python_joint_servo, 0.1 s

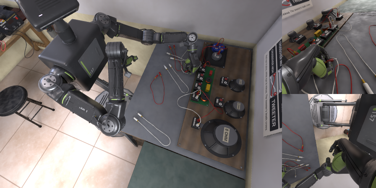R joints 79 12 -56 122 97 -93 -115, 291 85 218, 32 76 -57, -68 -23 -70, 10, tips 17 29 106, 18 65 107, 6 44 74, -10 40 66, -21 39 60. L joints 49 30 -16 54 75 -84 -35, 582 271 -5, -22 -34 -92, -78 62 -4, 0, tips 19 -35 105, 20 -55 107, 6 -44 71, -9 -40 63, -21 -39 56. Torso joints 302. Base. Camera 567 -359 807, -24 40 -88, 93 36 -9
right.servo_j([1.375, 0.213, -0.983, 2.134, 1.692, -1.620, -2.008])
right.gripper.move(0.010)
right.move_thumb(0.017, 0.029, 0.106)
right.move_index(0.018, 0.065, 0.107)
right.move_middle(0.006, 0.044, 0.074)
right.move_ring(-0.010, 0.040, 0.066)
right.move_little(-0.021, 0.039, 0.060)
left.servo_j([0.851, 0.521, -0.285, 0.938, 1.302, -1.461, -0.618])
left.gripper.move(0.000)
left.move_thumb(0.019, -0.035, 0.105)
left.move_index(0.020, -0.055, 0.107)
left.move_middle(0.006, -0.044, 0.071)
left.move_ring(-0.009, -0.040, 0.063)
left.move_little(-0.021, -0.039, 0.056)
torso.move(0.302)
base.move(0.000, 0.000, 0.000)

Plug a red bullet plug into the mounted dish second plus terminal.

right.servo_j([1.375, 0.212, -0.983, 2.133, 1.693, -1.620, -2.009])
right.gripper.move(0.011)
right.move_index(0.018, 0.066, 0.107)
left.servo_j([0.846, 0.518, -0.286, 0.932, 1.301, -1.458, -0.624])
left.gripper.move(0.001)
left.move_thumb(0.019, -0.043, 0.103)
left.move_index(0.021, -0.048, 0.104)
left.move_middle(0.006, -0.044, 0.069)
left.move_ring(-0.009, -0.040, 0.061)
left.move_little(-0.021, -0.039, 0.054)
